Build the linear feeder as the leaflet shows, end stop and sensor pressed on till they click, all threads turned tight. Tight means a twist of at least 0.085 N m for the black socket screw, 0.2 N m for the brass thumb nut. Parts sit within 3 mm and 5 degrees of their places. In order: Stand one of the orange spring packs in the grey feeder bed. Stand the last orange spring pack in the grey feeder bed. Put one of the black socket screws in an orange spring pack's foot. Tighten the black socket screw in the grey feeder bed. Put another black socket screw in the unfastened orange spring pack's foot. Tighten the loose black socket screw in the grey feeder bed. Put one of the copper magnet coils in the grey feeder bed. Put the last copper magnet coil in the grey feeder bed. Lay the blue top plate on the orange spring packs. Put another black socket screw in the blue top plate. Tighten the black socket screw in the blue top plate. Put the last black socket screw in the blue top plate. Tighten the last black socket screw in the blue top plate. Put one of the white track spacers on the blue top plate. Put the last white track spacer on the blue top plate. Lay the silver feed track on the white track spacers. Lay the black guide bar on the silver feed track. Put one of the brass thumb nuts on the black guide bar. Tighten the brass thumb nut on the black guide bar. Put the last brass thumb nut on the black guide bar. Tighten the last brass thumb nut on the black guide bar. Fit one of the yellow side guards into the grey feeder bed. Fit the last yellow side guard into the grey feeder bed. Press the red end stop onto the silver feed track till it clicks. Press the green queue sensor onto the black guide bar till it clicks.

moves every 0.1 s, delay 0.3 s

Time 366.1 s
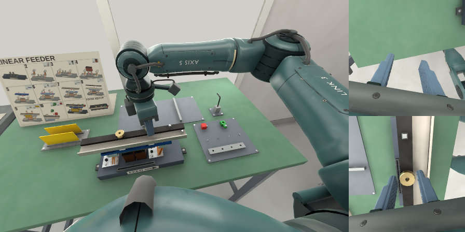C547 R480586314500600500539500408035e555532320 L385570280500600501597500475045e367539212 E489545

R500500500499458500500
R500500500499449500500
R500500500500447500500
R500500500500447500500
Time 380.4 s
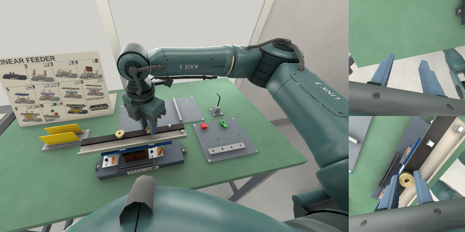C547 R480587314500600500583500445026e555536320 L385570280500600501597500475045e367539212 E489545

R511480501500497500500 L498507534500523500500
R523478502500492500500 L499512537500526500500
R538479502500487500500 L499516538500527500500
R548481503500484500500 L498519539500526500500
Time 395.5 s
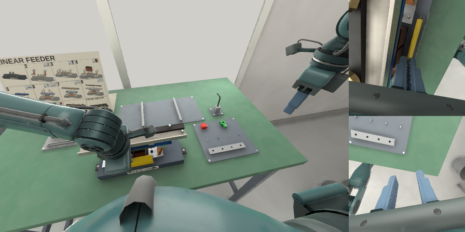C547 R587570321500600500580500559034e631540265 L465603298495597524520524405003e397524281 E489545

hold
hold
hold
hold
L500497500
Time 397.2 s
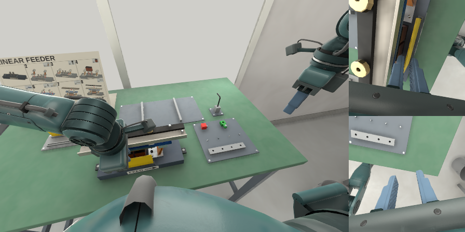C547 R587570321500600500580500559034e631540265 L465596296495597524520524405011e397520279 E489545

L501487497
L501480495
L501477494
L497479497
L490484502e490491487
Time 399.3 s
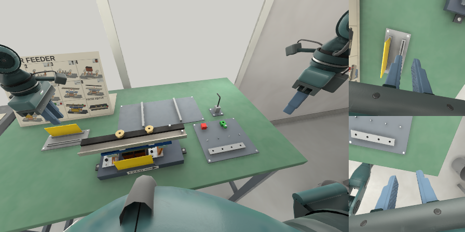C547 R587570321500600500580500559034e631540265 L398589327500600505521505402018e374529253 E489545

L478526513
L487524508499500500500
L494518504
L499511502
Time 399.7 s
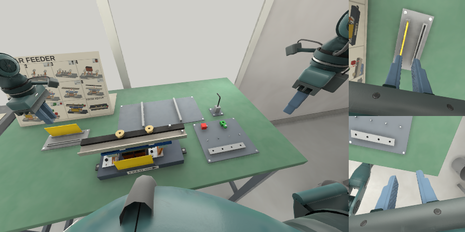C547 R587570321500600500580500559034e631540265 L382599335501600500522500402018e377533260 E489545

hold
L501501500
hold
L500500500
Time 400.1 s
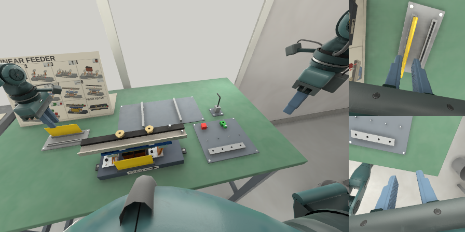C547 R587570321500600500580500559034e631540265 L379606336501600500522500402018e378536263 E489545

L499500499
L497497495
L493495489
L488498480
L484504474
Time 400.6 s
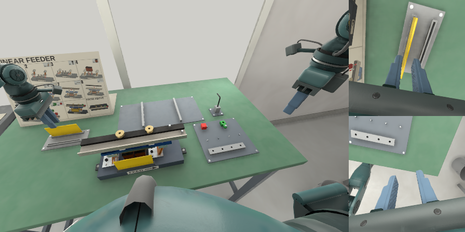C547 R587570321500600500580500559034e631540265 L380606336501600500522500402018e378537263 E489545

L488512480
L494518490
L498517497
L499513499e501501503
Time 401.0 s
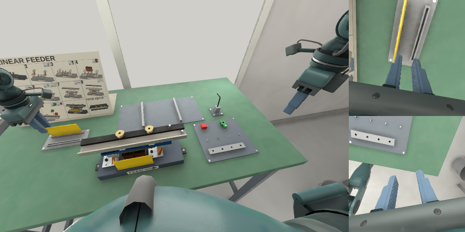C547 R587570321500600500580500559034e631540265 L375605328501600500522500402018e374536255 E489545

hold
L500501500
hold
L500500500500500500482
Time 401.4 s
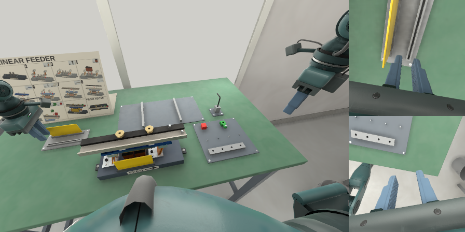C547 R587570321500600500580500559034e631540265 L373612325501600500522500402018e373538253 E489545

hold
hold
hold
hold
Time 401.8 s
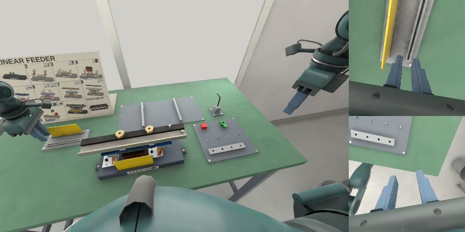C547 R587570321500600500580500559034e631540265 L373613325501600500522500402012e373538253 E489545

hold
hold
hold
L500500500500500500518
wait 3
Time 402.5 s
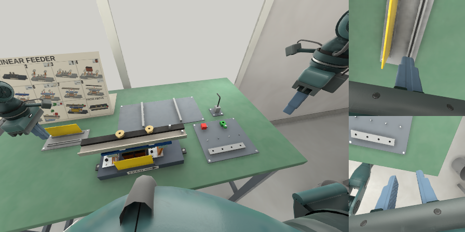C547 R587570321500600500580500559034e631540265 L373613325501600500522500402000e373538253 E489545

hold
hold
L500497500
L500491500
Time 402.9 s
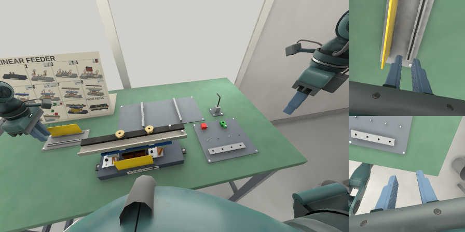C547 R587570321500600500580500559034e631540265 L373613325501600500522500402018e373538253 E489545

L500487500
L500488500
L500492500
L500496500
hold
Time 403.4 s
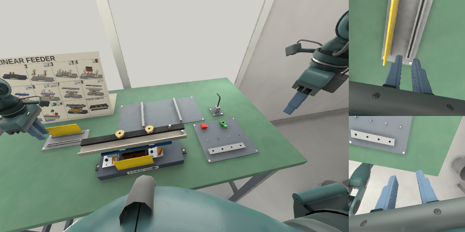C547 R587570321500600500580500559034e631540265 L373609325501600500522500402018e373537252 E489545

hold
hold
L502497503
L505494507
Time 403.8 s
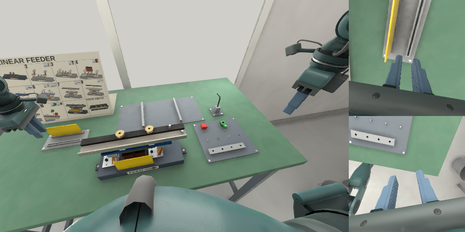C547 R587570321500600500580500559034e631540265 L373607325501600500522500402018e373537252 E489545

L509494515
L513496522
L514501522
L511505517
L506511510
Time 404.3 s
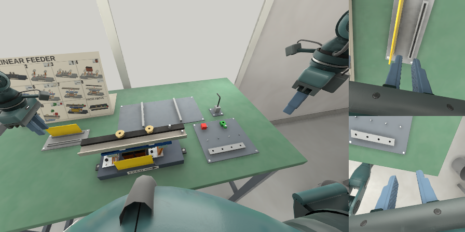C547 R587570321500600500580500559034e631540265 L375605329501600500522500402018e374536255 E489545

L502515504
L500513500
L500509500
L500504500
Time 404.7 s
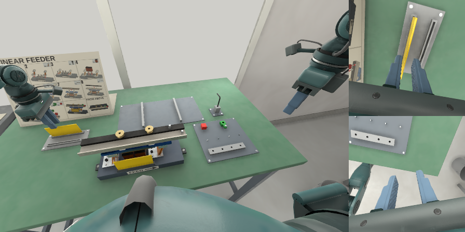C547 R587570321500600500580500559034e631540265 L380607336501600500522500402018e378538263 E489545

hold
L500500500500500500482
hold
hold
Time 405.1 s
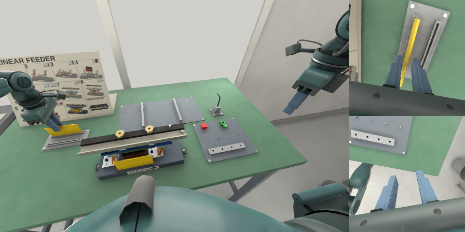C547 R587570321500600500580500559034e631540265 L380612336501600500522500402018e379539264 E489545

hold
hold
hold
L500494500
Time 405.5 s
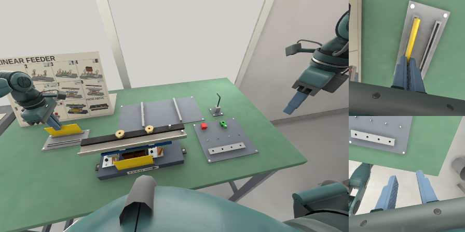C547 R587570321500600500580500559034e631540265 L380612336501600500522500402002e379539264 E489545

L501488499e500490500
L504482499e499490497
L509479498e499490498
L523480495
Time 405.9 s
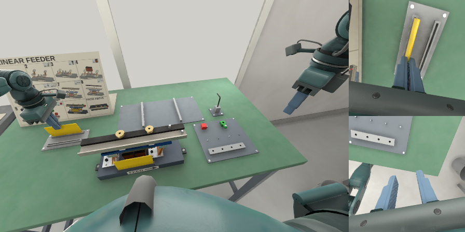C547 R587570321500600500580500559034e631540265 L380610336501600500522500402002e379539263 E489545

L539483493
L550486491499500499500
L556489490
L558492489e506491507
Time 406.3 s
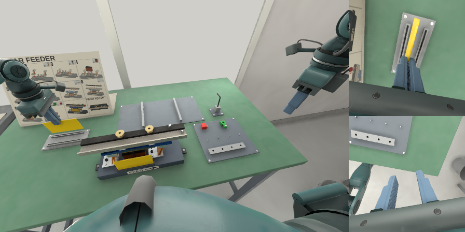C547 R587570321500600500580500559034e631540265 L388601335500600500522500402002e378534262 E489545

L558494489499500499500e509491511
L559496489e512493515
L559497490499500498500e515494518
L558498490e517496520
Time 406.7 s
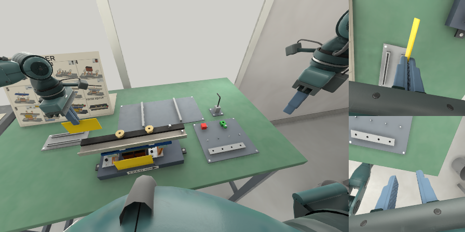C547 R587570321500600500580500559034e631540265 L412597330501600499522499402002e380531263 E489545

L558500489e520496522
L554503490499501499500e522497522
L549504491e523497521
L539506493500500499500
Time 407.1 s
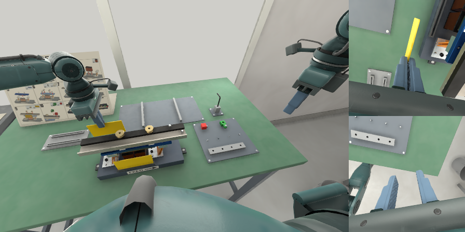C547 R587570321500600500580500559034e631540265 L438596326503600498522498402002e386528271 E489545

L530508494
L518508497500500499500
L509507499
hold
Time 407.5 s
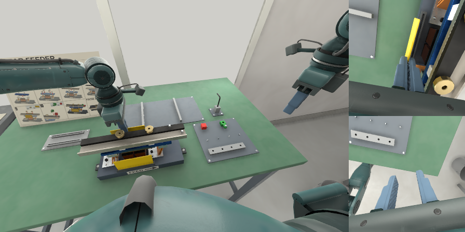C547 R586570321500600500580500559034e630540265 L458598322503600498521497402002e396527280 E489545

L500501500
hold
hold
L500500499
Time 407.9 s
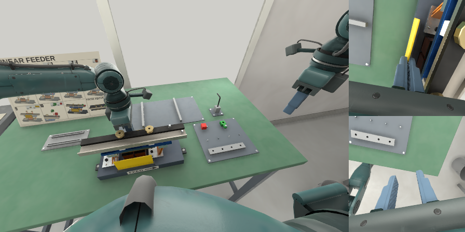C547 R587570321500600500580500559034e631540265 L462600322504600498521497402002e399528283 E489545

L500501498500500499500
L500502497499499498500
L500503497
L501502497500500499500
L501502496500500499500
L500503497
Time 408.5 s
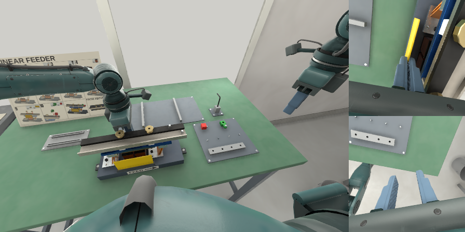C547 R587570321500600500580500559034e631540265 L462601321506600497521496402002e398529282 E489545

L499504499
L499503499
L498502499
L497502498
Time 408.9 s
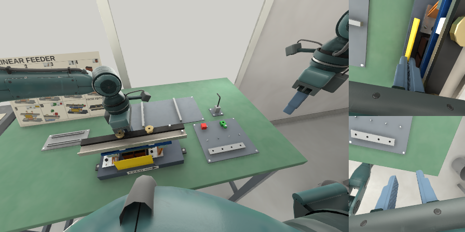C547 R587570321500600500580500559034e631540265 L462602319507600497522495402002e397530282 E489545

hold
L498502498
L497502498
hold
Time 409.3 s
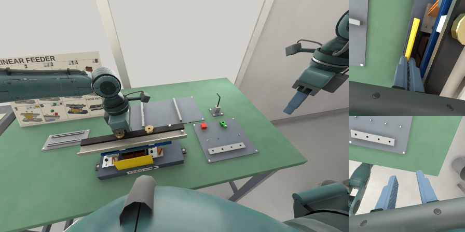C547 R587570321500600500580500559034e630540265 L461602319507600497522496402002e396530282 E489545

L498500498
L498501499
L497501500
L497501500
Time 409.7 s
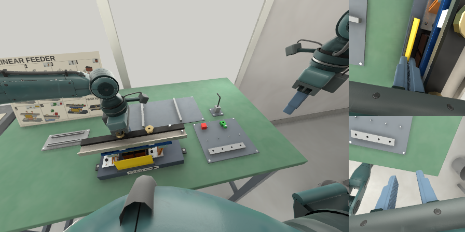C547 R587570321500600500580500559034e631540265 L460603318507600497522496402002e396530281 E489545

hold
L498501500
L499502500499500502500
L500502501499500504500
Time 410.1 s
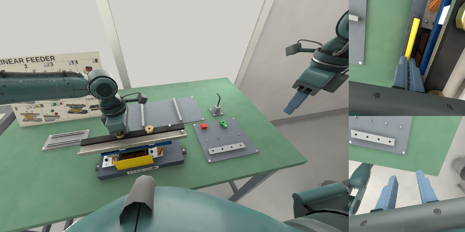C547 R587570321500600500580500559034e630540265 L460603318507600497522495402002e395530280 E489545

L500502501499500505500
L500503500
L500504500500500502500
L500504500
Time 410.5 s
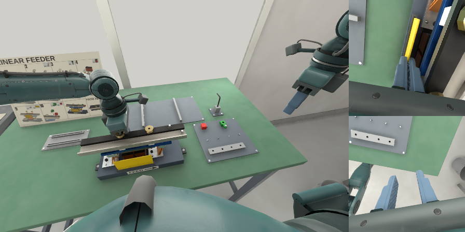C547 R587570321500600500580500559034e630540265 L460604318505600496522495403002e396530281 E489545

L500504500
hold
hold
hold
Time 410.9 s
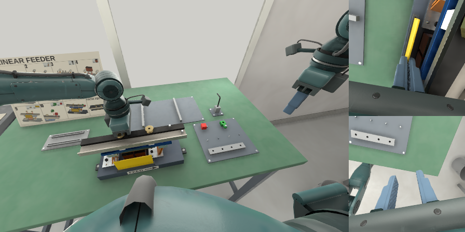C547 R587570321500600500580500559034e631540265 L460605318503600496522495403002e398531282 E489545

L500500500
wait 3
L500500500500500500510
L500500500500500500506
L500501500499500500500
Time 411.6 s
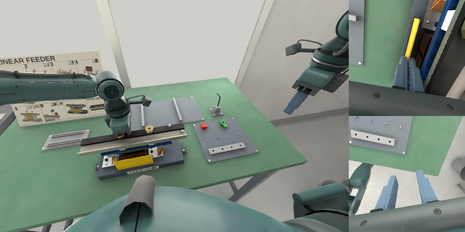C547 R587570321500600500580500559034e631540265 L460605318502600496522495403002e398531283 E489545

L500501499496500499500
L500500499493500498500
L501499499491500497500
L501499499490500498500
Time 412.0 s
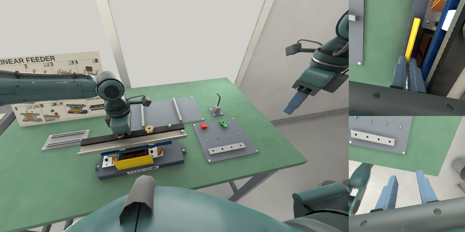C547 R587570321500600500580500559034e631540265 L460605318502600494522494403005e398531283 E489545

L500499499492500498500
L500499499494500499500
hold
L501500500499500500506
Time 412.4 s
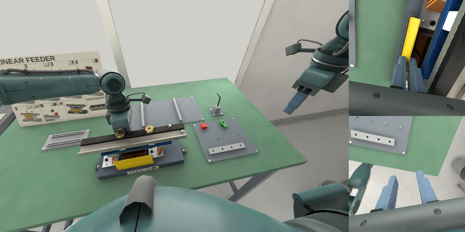C547 R587570321500600500580500559034e631540265 L460605318506598481521480404005e399533284 E489545

L500500500
hold
hold
L500499500
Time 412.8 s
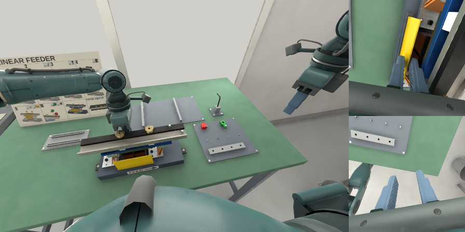C547 R587570321500600500580500559034e631540265 L460605318506597477521476405011e400534285 E489545

L500494500
L499489501
L499485503
L499484504
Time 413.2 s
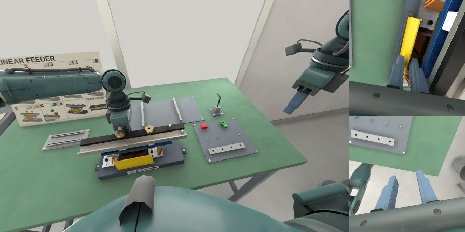C547 R587570321500600500580500559034e631540265 L460604318506597477521476405011e400534285 E489545

L500487503
L500493501
hold
hold
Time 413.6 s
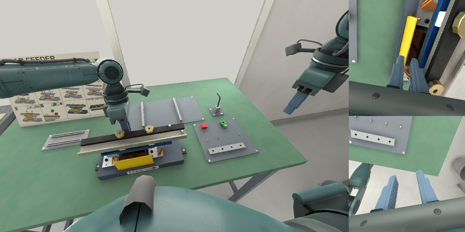C547 R587570321500600500580500559034e631540265 L460598319506597477521476405011e400532284 E489545

hold
hold
R498497501500497500503 L500493501e500494499
R494495503500492500500 L499483501e500489498
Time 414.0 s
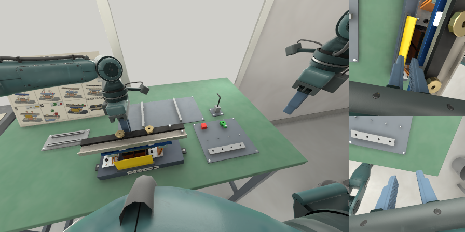C547 R587570321500600500580500559034e631540265 L460597319506597477521476405011e400531284 E489545

R488497506500483500500 L498470500e498484495
R483500509500475500500 L497459499501499500500e498479493
R479504512500470500500 L495449497501497500500
R476507513500466500500 L492443495500496500500
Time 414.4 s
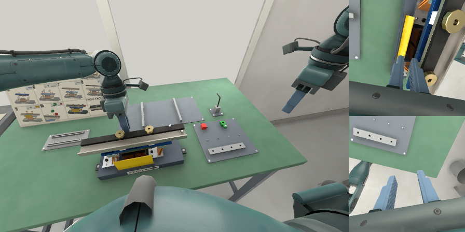C547 R585569322500600500575500567037e630539266 L460592319506597477521476405011e400529284 E489545

R475509513500465500500 L487443493501495501500
R475510513501465501500 L482446491501493501500e490475480
R475511513501465501500 L475450487502489501500
R475513513500465500500 L469457484502486501500
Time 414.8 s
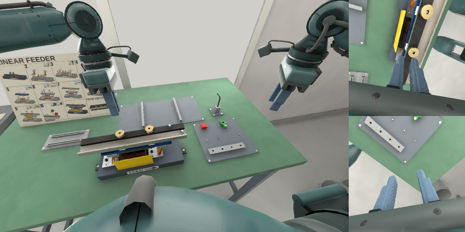C547 R575571327500600499535501594037e626539275 L457568318507597479526477406011e398519280 E489545

R476514513500465500500 L463467481502484501500
R476515513500466501500 L459477479503483502500
R476516513500466501500e485501519 L456488478503481503500e473501460
R476517513500466500500 L453496478503480503500e473506458
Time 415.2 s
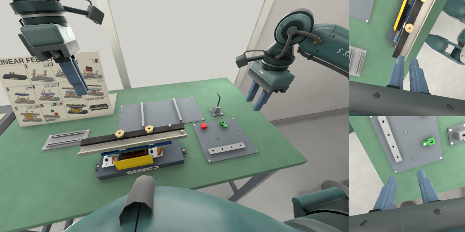C547 R564576333500600500482500598037e621540285 L445548312509598483543481412011e392510269 E489545

R476518513501466500500 L452504479503481503500e475514461
R476520513501466500500 L453511480502481503500e477519462
R477522513500467501500 L454516480502481504500e480522462
R478524512500468501500 L455520479502482504500e483525462
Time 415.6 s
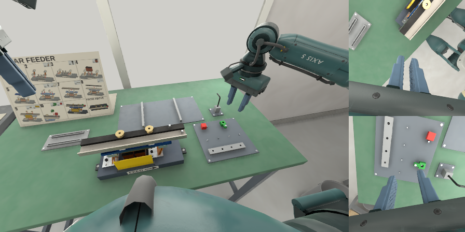C547 R553583339500600499435501576037e614541294 L425543302509599492567487427011e379511252 E489545

R478527512500468500500 L457524479502482504500e486527462
R479530511500469500500 L459526478501483504500
R481533510501473500500 L463528478501484503500
R485534508501478500500 L468528480501486503500
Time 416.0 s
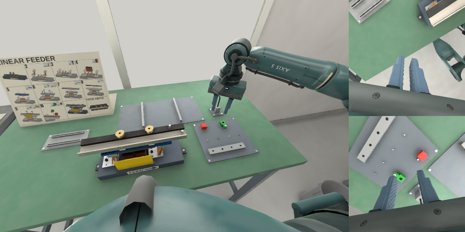C547 R543594344500600499407500536037e607544302 L405551293506600497586493449011e370521234 E489545

R489531506500485501500 L475525485500489503500
R494527503500491501500 L483521489500492502500
R498520502500495500500 L490516493500495501500
R499513500 L495510496
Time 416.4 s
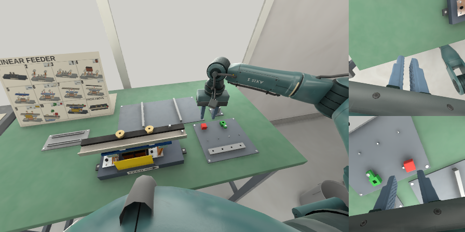C547 R535608348500600500400500498037e599550307 L389564283502600500595498470011e367534218 E489545

R499506500 L498505499
R500502500
hold
hold
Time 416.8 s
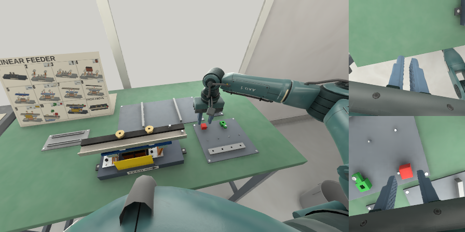C547 R534616349500600499400500491037e597554308 L385570281501600500597499476011e367539213 E489545

R501501499501498500500
R501504499501496500500 L500500500
R501509499500496500500
R500512499
R500510500500499500500
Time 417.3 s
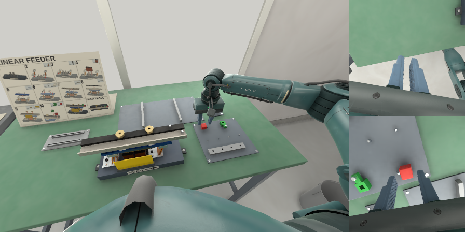C547 R534617348500600500401500490037e597554308 L385570281500600500597499476011e367539213 E489545

R500506500
R500503500
hold
hold
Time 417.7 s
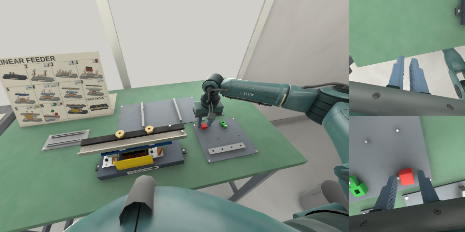C547 R534621348500600500401500486037e597556307 L385570281500600500597499476011e367539212 E489545

R500500500500500500474
hold
hold
hold
hold
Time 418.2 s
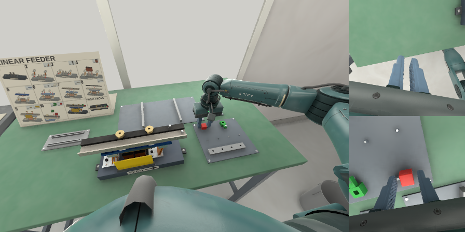C547 R534621348500600500401500486033e597556307 L385570281500600500597499476011e367539213 E489545

hold
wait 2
R500494500
R500487500
R499479499
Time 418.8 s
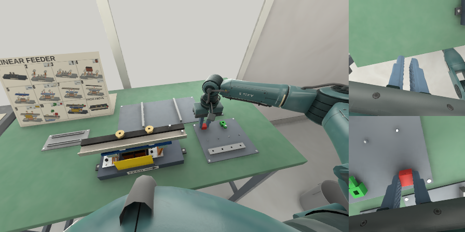C547 R534622348500600500401500486021e597556307 L385570281500600500597499476011e367539213 E489545

R497471497
R491462490500499500500
R486456484
R479455477500498500500
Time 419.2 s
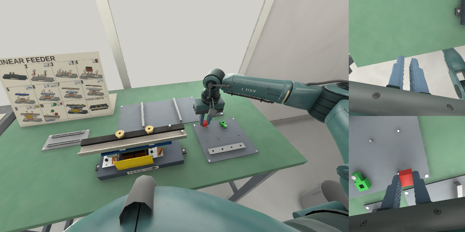C547 R534614348500600500401500486021e597554307 L385570281500600500597499476011e366539212 E489545

R474458471499498500500
R471463467499498500500
R469468465499498500500
R470475466500498500500e479485510 Le500500501
